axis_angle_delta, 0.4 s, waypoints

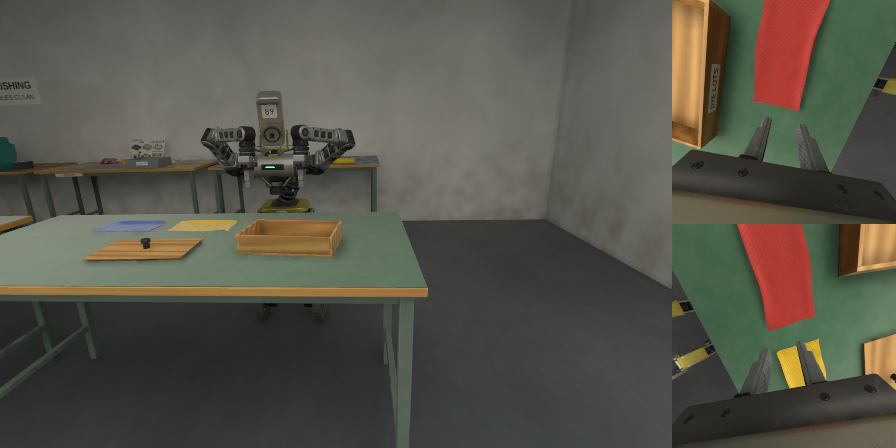R 502 -1 972, 9 0 -100, 100 -1 9, 35. L 503 223 971, 9 0 -100, -100 1 -9, 35. Base. Camera 1979 490 1230, -96 -8 -28, -8 100 -3

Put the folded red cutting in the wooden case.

right position: -2.4 0.7 -15.5; rotation: 0.01 1.00 0.01 5.4
left position: -2.4 0.4 -15.5; rotation: 0.00 1.00 0.09 5.2
